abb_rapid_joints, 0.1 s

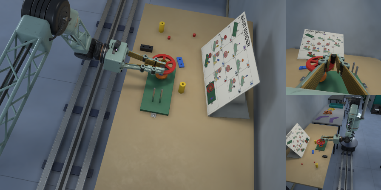R joints -51 70 84 -93 82 -25, 861 503 133, 84 -53 -10, -53 -85 -2, 21. Torso joints 157. Base. Camera 336 -405 1331, 27 53 -80, 93 -37 7
MoveAbsJ [-51.3,69.6,84.1,-93.4,81.9,-25.4], vmax, fine, tool0;
g_MoveTo 21.0;
Set_torso [156.6];
Set_base [0.0,0.0,0.0];

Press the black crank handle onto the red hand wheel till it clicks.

MoveAbsJ [-51.3,70.1,83.9,-93.7,82.4,-25.3], vmax, fine, tool0;
g_MoveTo 0.2;
